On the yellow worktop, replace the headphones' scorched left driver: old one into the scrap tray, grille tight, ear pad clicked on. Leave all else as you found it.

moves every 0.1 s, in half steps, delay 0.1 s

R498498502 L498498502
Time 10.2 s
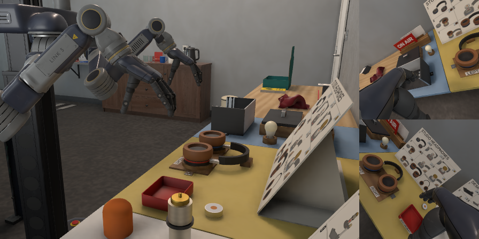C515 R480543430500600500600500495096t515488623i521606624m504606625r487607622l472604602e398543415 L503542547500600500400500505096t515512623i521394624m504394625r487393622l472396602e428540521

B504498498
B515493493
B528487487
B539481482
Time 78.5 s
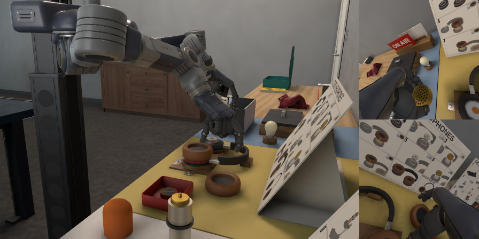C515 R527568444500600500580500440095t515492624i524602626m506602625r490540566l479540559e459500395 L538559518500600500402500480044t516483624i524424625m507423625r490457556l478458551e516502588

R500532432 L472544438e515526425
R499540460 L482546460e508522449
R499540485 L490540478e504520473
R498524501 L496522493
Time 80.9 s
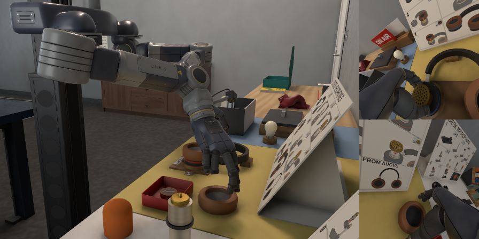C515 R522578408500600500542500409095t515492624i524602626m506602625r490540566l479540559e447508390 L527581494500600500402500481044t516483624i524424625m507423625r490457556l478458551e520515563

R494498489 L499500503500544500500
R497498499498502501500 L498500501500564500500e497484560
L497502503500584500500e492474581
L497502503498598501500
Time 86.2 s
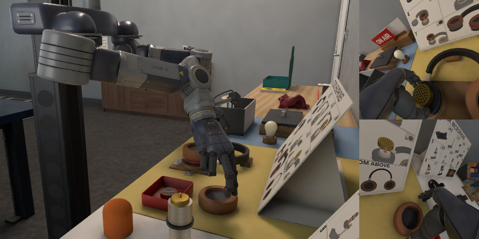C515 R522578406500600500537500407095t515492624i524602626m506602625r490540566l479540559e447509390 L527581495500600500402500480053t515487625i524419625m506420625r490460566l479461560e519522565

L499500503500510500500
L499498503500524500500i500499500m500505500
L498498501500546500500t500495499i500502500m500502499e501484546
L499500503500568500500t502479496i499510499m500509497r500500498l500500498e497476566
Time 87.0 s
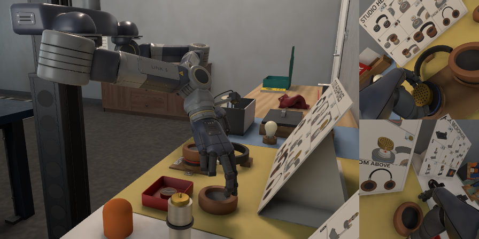C515 R522578406500600500537500407095t515492624i524602626m506602625r490540566l479540559e447509390 L527581495499600501413499550044t515482624i523422625m506424625r490460564l479460558e518516585

Re504494501 L496498501498580501500t502467490i498519496m499517495l500500498e486452532
L496498501498566501500t502474494i499515498m499514497r500500497l500500498
L498498501498560501500t502481496i499511499m500511498l500500498
L498498501497560499500t502488498i500508499m501507499r500499497l500499498
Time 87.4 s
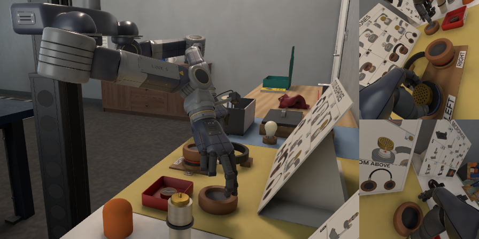C515 R522578406500600500537500407095t515492624i524602626m506602625r490540566l479540559e447508390 L527581495499600501459499591044t514482624i523422625m505423625r490460561l479460555e515508594

L498498501499562498500t502492499i500506499m501506499r500499497l500499498e501536504
L498498501500564500500t501492499m500505499l500499498
L496500501500568500500t501488498i499508499m500508498r500499499e505552484
L497500503500580500500t501479496i499511499m500511497r499498499
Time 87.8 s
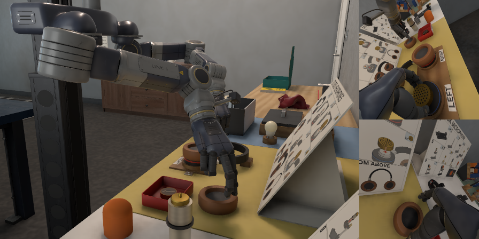C515 R522578406500600500537500407095t515492624i524602626m506602625r490540566l479540559e447508390 L528581495500600500504500600046t515484624i524422625m506423626r490459557l478459552e514515595

L497498503500596500500t503470492i498516497m500516495e518538435
L497500503500606500500t503468491i498517497m500517495
L497500503500608500500t504469492e520506396
L497498503500610500500t504471492m500516495l500499499
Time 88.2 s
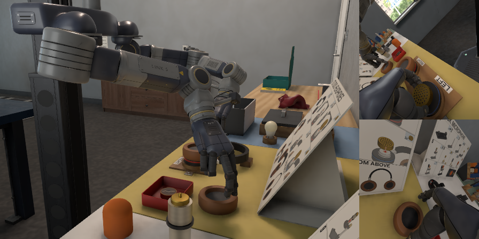C515 R522578406500600500537500407095t515492624i524602626m506602625r490540566l479540559e447508390 L527581494500600500567500575044t514482624i524422625m506423625r490457557l478459552e518524582

L497498505501610497500t503476495i499513498m500513497e506484382
L497498505501592497500t501490499i500506500m500506499l501500500
L497498505502566499500t500501500i500499500m500499500l500501501
L498498507500526500500t500501500i500498500m500498500
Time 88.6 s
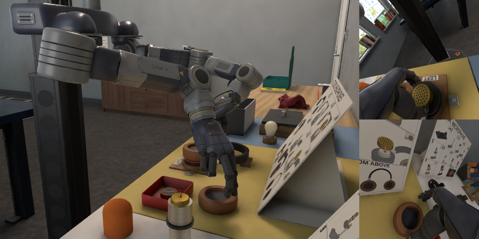C515 R522578406500600500537500407095t515492624i524602626m506602625r490540566l479540559e447508390 L527581494500600499600500506045t514483624i524422625m506423625r490457556l478458551e519521559

L500498506500486500500t500502500i500496500m500497500
L499500504500448500500t500503500i500496500m500496500e504504549
L497500503500422500500t501507500i500495500m500494500r500502503l501500502
L499500503500404500500t501506500i500498500r500501504l502502503e497514598
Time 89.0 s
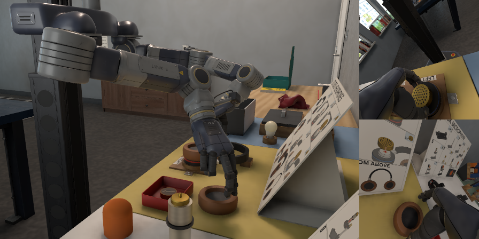C515 R522578406500600500537500407095t515492624i524602626m506602625r490540566l479540559e447508390 L527581495500600500599500511052t513486625i524418626m506420626r489457557l478459552e519522560

L498498501500394500500t501503500m500498500r500501504l501502504e490510607
L498498501498390501500l501502503e482498610
L498498501497390499500r500500502l500501503
L498496501497402499500r500500502e481470574
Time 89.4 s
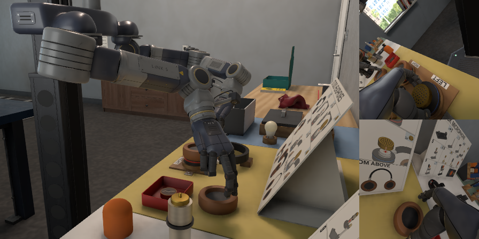C515 R522578406500600500537500407095t515492624i524602626m506602625r490540566l479540559e447508390 L527582495500600501564499577060t514491625i524416626m506416626r490459561l479461556e518523583

L496496501498416501500e488442546
L498498501498422501500r500500502l501500502
L498498501497432499500r500500502e496420501
L496498501497444499500
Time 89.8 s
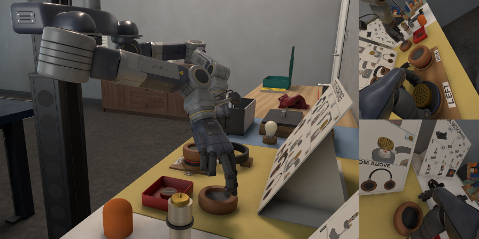C515 R522578406500600500537500407095t515492624i524602626m506602625r490540566l479540559e447508390 L527582495500600501501499600060t514491625i524416626m506416626r490459563l478462558e515511594

L494498502498448501500r500500501l500499501e499446479
L494498502499448503500r500501501e501488491
L496500501501440502500e507542502
L500500500500430500500e511582501
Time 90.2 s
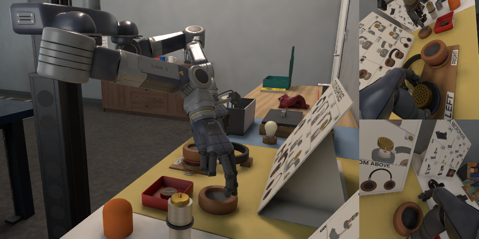C515 R522578406500600500537500407095t515492624i524602626m506602625r490540566l479540559e447508390 L527581495500600500461500592060t514491625i524416626m506416626r490459565l479461559e514500592

L502498499499424498500r500500501e514578478
L503498501499412498500
L500498500500398500500t500498500i500502500m500503500e522534414
L498498501500398500500t501497500m500502500
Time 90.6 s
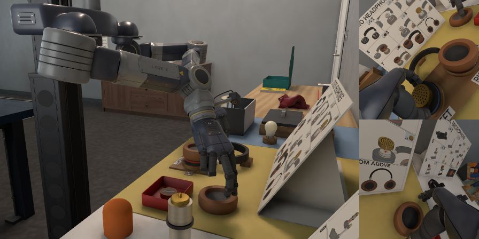C515 R522578406500600500537500407095t515492624i524602626m506602625r490540566l479540559e447508390 L527582495499600499417500556060t515491625i524416626m506416626r490460566l479461560e517515587

L498500501502408499500t501484498i499507499m500508498r500500498l500500498e511524403
L497500503503428501500t500499500i500501500m500501500r500501500l501500500
L497500503503450501500t501486498i499507499m500508498r500500498l500500499
L497500503502478499500t502475495i499513498m500513497r500500497l500500497
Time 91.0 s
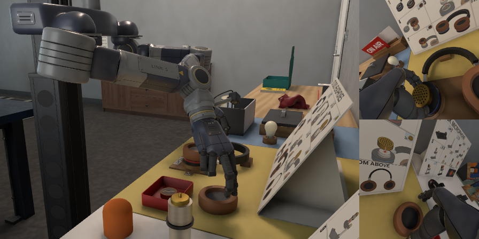C515 R522578406500600500537500407095t515492624i524602626m506602625r490540566l479540559e447508390 L527581495500600499400500492048t515484624i523420625m506421625r490460565l479461559e520520569

L499498503502506499500t504460487i498521496m499520494l501500497
L499498503500534500500t504462488r500500497e500484532
L499498503500558500500t504460486i498523495m499523493r500500497l501499498
L499498503500580500500m500522493l500500498e494476582
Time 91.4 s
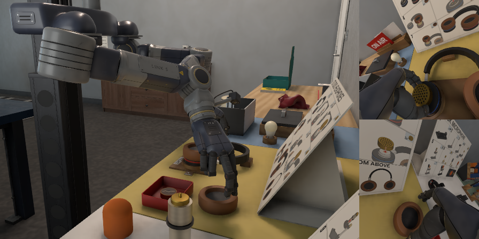C515 R522578406500600500537500407095t515492624i524602626m506602625r490540566l479540559e447508390 L527581495500600500401500488045t515482624i523422625m506422625r490460562l479461556e520520569

L499500503500598500500t503464489i499521496m501520495r500500497l500500498
L497500503500602500500t502469491i499517497m501517496r500499497l500500498e480476596
Re503498501 L494500502500600500500t501475494i499514498m500513497l500499498e479462575
L496500501500588500500t500482497i499510499m500510498r500499498l500499498e484450546
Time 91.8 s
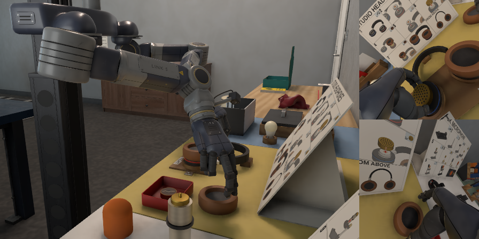C515 R522578406500600500537500407095t515492624i524602626m506602625r490540566l479540559e447508390 L527581495500600500418499558045t516482624i524422625m506423625r490460559l479460554e517515587

L499500503498572501500t499487498i499508499m500508498r500499498l500499498
L499500503498560501500t499490498i500507499m500507498
L499500503498556501500r500499499l500499499
L499500503500558500500t500482497i499509499m500509498r500499499e498528507
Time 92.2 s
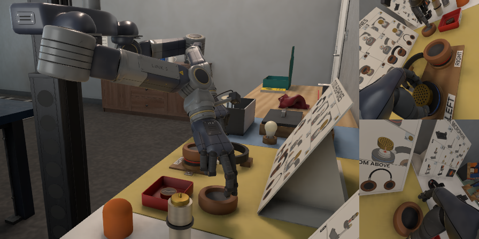C515 R522578406500600500537500407095t515492624i524602626m506602625r490540566l479540559e447507390 L527581495500600500463500593046t515484624i524422625m506423625r490458557l478459551e515507594

L499500503500562500500t502472494i499514498m500514497r500499500e502546499
L499500503500564500500t503461488i498520496m500519494e503552495
L499500503498570501500t503463488
L498500501500584500500t503464489e512548456
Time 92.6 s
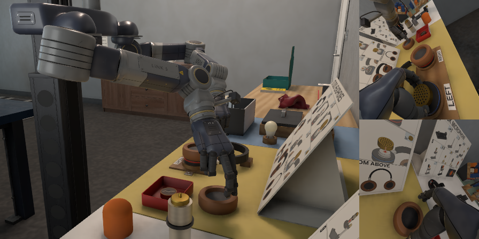C515 R522578406500600500537500407095t515492624i524602626m506602625r490540566l479540559e447507390 L527581495500600500508500600045t515483624i524422625m506423625r490458556l478458551e515515595

L496500501499598498500t502468491i498518497m500518495
L497500503499608498500t502471492i498517497m500516495e521520406
L497500503500610500500t501476495i499514498m500514497r499499499
L497500503502610499500t502481496i499511498m500511497e513488382
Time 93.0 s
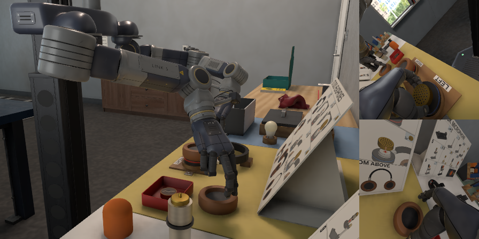C515 R522578406500600500537500407095t515492624i524602626m506602625r490540566l479540559e447507390 L527581495500600499571501570045t514482624i524422625m506423625r490457556l478458551e518523581

L497500503502604499500t501488498i499507499m500507498
L497500505500584500500t501496500i500502500m500502500r501500500
L499500504500560500500t501500500i500499500m500499500r501501501
L499500504501532497500t500501500i500497500m500497500
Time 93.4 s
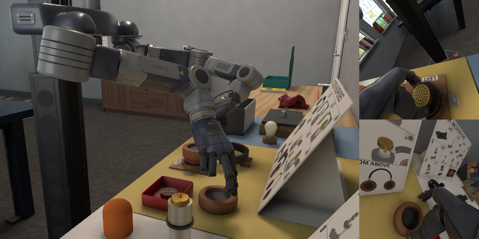C515 R522578406500600500537500407095t515492624i524602626m506602625r490540566l479540559e447507390 L527581494499600499600501503046t514484624i524423625m506423625r490457556l478458551e519522558

Lt500502500i500496500m500496500
Lt500504500i500495500m500496500
Lt501507500i500495500m500494500r499500503l500501501
Lt501505500i500498500m500497500r500501504l501502505
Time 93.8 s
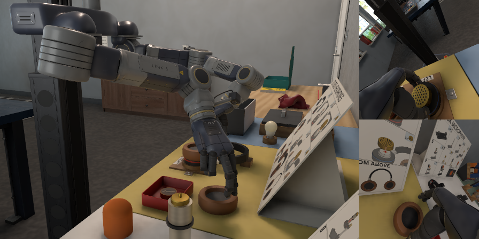C515 R522578406500600500537500407095t515492624i524602626m506602625r490540566l479540559e447507390 L527582495500600500599500489052t514486624i524419625m506419625r491458557l478458551e518521554

Lt501502500l500501504
L499498503500494500500r500502506l500500505e501494502
L499498503500480500500l500501504e503498514
L499498503498460501500r500501505l501501504
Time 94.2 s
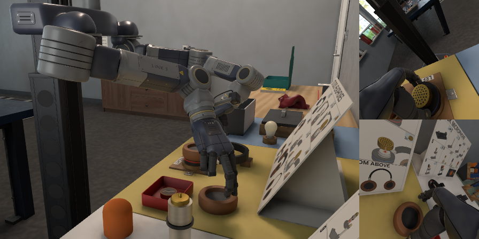C515 R522578406500600500537500407095t515492624i524602626m506602625r490540566l479540559e447507390 L527582495500600500600500491060t515491624i524416625m506416625r490459561l478460555e519521554

L499500503498434501500r500500502e504508568
L497500503500412500500
L497498503500400500500
L499498503498394501500e485506611
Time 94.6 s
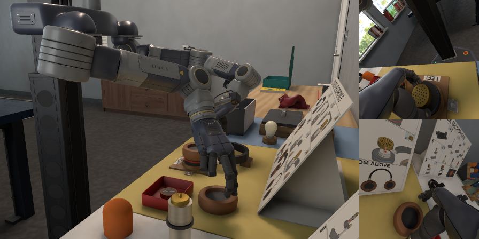C515 R522578406500600500537500407095t515492624i524602626m506602625r490540566l479540559e447507390 L527582495500600500596500528060t515491624i524416625m506416625r490460566l479461559e519522568

L499498503498390501500
L499498503498394501500e479478587
L498496501497408499500e485454560
L498498501499420498500
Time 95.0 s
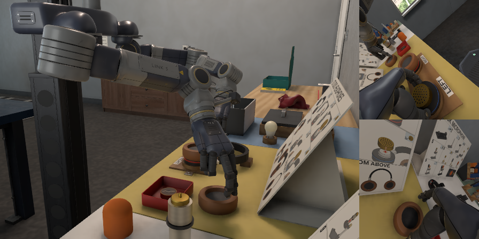C515 R522578406500600500537500407095t515492624i524602626m506602625r490540566l479540559e447507390 L527582495500600500538500593060t515491624i524416625m506416625r490460566l479461559e516521590

L498500501500430500500e496420512
L496500501498440501500
L496498501498446501500
L496498501498450501500e500460481
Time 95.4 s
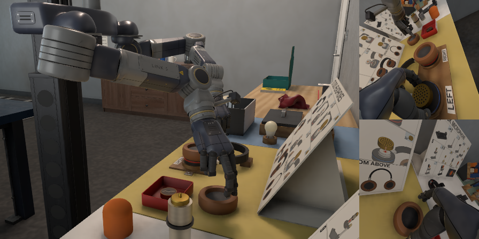C515 R522578406500600500537500407095t515492624i524602626m506602625r490540566l479540559e447507390 L527582495500600500484500599060t515491624i524416625m506416625r490460566l479461559e515504593

L496500501500448500500e504508492
L497500503500438500500e508560504
L500498500500428500500e511588496
L503496501500418500500
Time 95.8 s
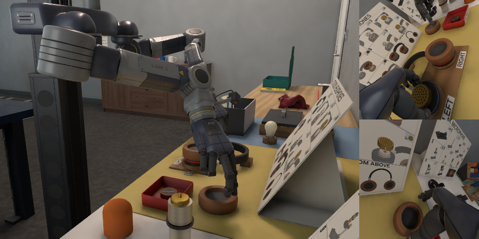C515 R522578406500600500537500407095t515492624i524602626m506602625r490540566l479540559e447507390 L527582495499600500446499584060t515491624i524416625m506416625r490460566l479461559e515504592

L501498502500406500500
L500498500499398498500t500499500m500501500e521526406
L498500501502400499500t501487499i499506500m500506499r500500499l500500499
L498500501502414499500t500496500i500504500m500504500r500500501l500500501
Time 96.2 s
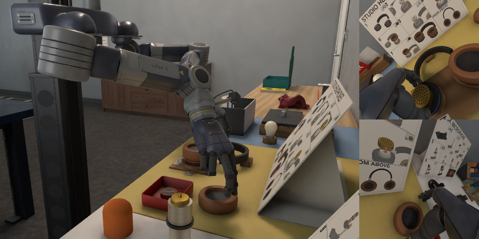C515 R522578406500600500537500407095t515492624i524602626m506602625r490540566l479540559e447507390 L527581495499600499405500531060t515491624i524416625m506416625r490460566l479461559e519516580

L497500503502436499500t501484498i499508499m500508498r500500499l500500499e502518432
L497500505503462501500t501478496i499511499m500511498r500500497l500500497
L497500503503490501500t503463489i498518497m499517495r500500497l501500497
L499500503500516500500t503463488i498519496m499517495r500500497l501499497
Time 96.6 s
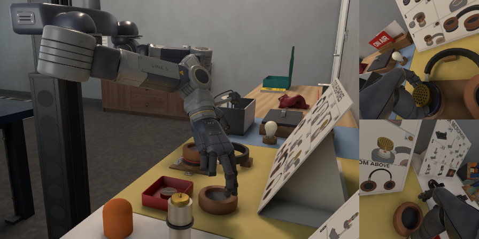C515 R522578406500600500537500407095t515492624i524602626m506602625r490540566l479540559e447507390 L527581495500600499401500483046t515483624i524421625m506421624r490460565l479461558e520520566

L499500503500544500500t504460486i498524495m499522494r500500497l501499498
L499500504500566500500l500500498e497480565
L499500503500588500500r500500497l500500498
L499500503500602500500t503460485m501520494r500500497l500500498e482476597
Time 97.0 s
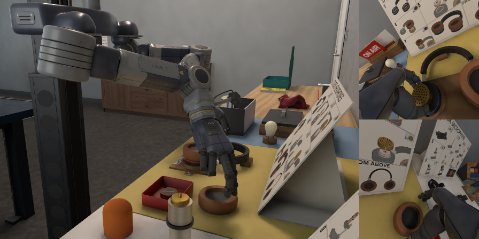C515 R522578406500600500537500407095t515492624i524602626m506602625r490540566l479540559e447507390 L527581495500600500401500512044t516482624i524422625m505423625r490460561l479460555e519518574

L497502503500602500500e481468587
Rt500496499i500504499m500504500 L496502501500596500500t503459485i498522495r500499498l500499498e481450561
L496502501498580501500e486438532
L498500501498564501500
